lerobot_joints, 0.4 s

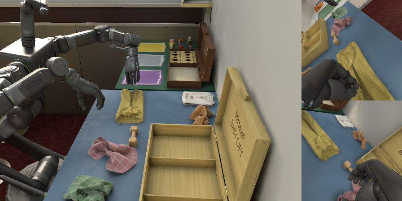R joints 108 82 -75 125 -89 74 -157, 425 -297 972, 0 0 -100, 92 39 0, 42, tips 15 18 124, 21 75 125, 4 75 125, -12 76 121, -28 78 109. L joints 107 38 -90 88 115 -68 -39, 526 103 904, 0 9 -100, -7 99 9, 0, tips 13 -44 123, 23 -50 125, 3 -52 126, -12 -51 122, -28 -53 109. Torso joints 181. Base. Camera 767 -1340 1561, -8 88 -47, 100 8 -1
{"right_j1.pos": 108.2, "right_j2.pos": 81.6, "right_j3.pos": -74.8, "right_j4.pos": 125.5, "right_j5.pos": -89.0, "right_j6.pos": 74.2, "right_j7.pos": -157.0, "right_grip.pos": 43, "right_thumb_x.pos": 14.9, "right_thumb_y.pos": 18.5, "right_thumb_z.pos": 124.4, "right_index_x.pos": 21.1, "right_index_y.pos": 75.0, "right_index_z.pos": 125.4, "right_middle_x.pos": 4.4, "right_middle_y.pos": 75.3, "right_middle_z.pos": 125.4, "right_ring_x.pos": -12.5, "right_ring_y.pos": 76.2, "right_ring_z.pos": 121.4, "right_little_x.pos": -27.6, "right_little_y.pos": 77.6, "right_little_z.pos": 109.4, "left_j1.pos": 106.6, "left_j2.pos": 38.3, "left_j3.pos": -90.5, "left_j4.pos": 88.4, "left_j5.pos": 114.8, "left_j6.pos": -68.2, "left_j7.pos": -39.1, "left_grip.pos": 0, "left_thumb_x.pos": 12.7, "left_thumb_y.pos": -43.6, "left_thumb_z.pos": 123.1, "left_index_x.pos": 22.9, "left_index_y.pos": -49.8, "left_index_z.pos": 125.4, "left_middle_x.pos": 3.1, "left_middle_y.pos": -51.6, "left_middle_z.pos": 126.0, "left_ring_x.pos": -12.3, "left_ring_y.pos": -50.8, "left_ring_z.pos": 122.0, "left_little_x.pos": -28.0, "left_little_y.pos": -52.8, "left_little_z.pos": 108.7, "t1.pos": 181.0, "forward.pos": 0.0, "left.pos": 0.0, "turn_left.pos": 0.0}

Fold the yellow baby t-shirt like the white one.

{"right_j1.pos": 108.2, "right_j2.pos": 81.6, "right_j3.pos": -74.8, "right_j4.pos": 125.5, "right_j5.pos": -89.0, "right_j6.pos": 74.2, "right_j7.pos": -157.0, "right_grip.pos": 43, "right_thumb_x.pos": 14.8, "right_thumb_y.pos": 18.8, "right_thumb_z.pos": 124.8, "right_index_x.pos": 21.1, "right_index_y.pos": 75.0, "right_index_z.pos": 124.7, "right_middle_x.pos": 4.5, "right_middle_y.pos": 75.2, "right_middle_z.pos": 125.4, "right_ring_x.pos": -12.5, "right_ring_y.pos": 76.0, "right_ring_z.pos": 121.3, "right_little_x.pos": -27.5, "right_little_y.pos": 78.1, "right_little_z.pos": 109.4, "left_j1.pos": 105.0, "left_j2.pos": 39.9, "left_j3.pos": -89.9, "left_j4.pos": 88.8, "left_j5.pos": 115.1, "left_j6.pos": -67.2, "left_j7.pos": -40.9, "left_grip.pos": 5, "left_thumb_x.pos": 13.6, "left_thumb_y.pos": -34.6, "left_thumb_z.pos": 125.0, "left_index_x.pos": 23.2, "left_index_y.pos": -60.3, "left_index_z.pos": 127.6, "left_middle_x.pos": 3.1, "left_middle_y.pos": -59.5, "left_middle_z.pos": 127.0, "left_ring_x.pos": -13.3, "left_ring_y.pos": -59.8, "left_ring_z.pos": 123.0, "left_little_x.pos": -30.0, "left_little_y.pos": -61.8, "left_little_z.pos": 110.7, "t1.pos": 181.0, "forward.pos": -0.1, "left.pos": 0.2, "turn_left.pos": 0.0}
